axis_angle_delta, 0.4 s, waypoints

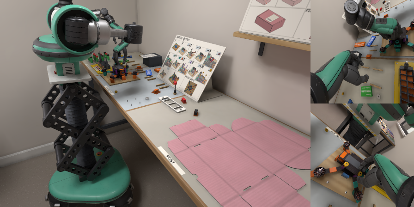R 323 151 94, 0 0 -100, -100 -8 0, 22, tips 15 28 124, 24 65 125, 6 65 125, -10 40 66, -21 39 60. L 382 354 185, 0 0 -100, -63 77 0, 21, tips 15 -22 125, 15 -72 125, 6 -43 74, -10 -40 66, -22 -39 60. Base. Camera -97 -1147 494, 41 78 -47, 89 -46 -1

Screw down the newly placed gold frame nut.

right position: 0.0 0.0 -0.2; rotation: -0.49 -0.48 -0.73 0.1; gripper: 1.0; thumb: 0.0 0.4 0.0; index: 0.0 -0.8 0.0; middle: 0.0 -0.8 0.0; ring: 0.0 0.0 0.0; little: 0.0 0.0 0.0
left position: 0.0 0.0 0.0; gripper: 2.1; thumb: 0.0 0.0 0.0; index: 0.0 0.0 0.0; middle: 0.0 0.0 0.0; ring: 0.0 0.0 0.0; little: 0.0 0.0 0.0
base: 0.0 0.0 0.0
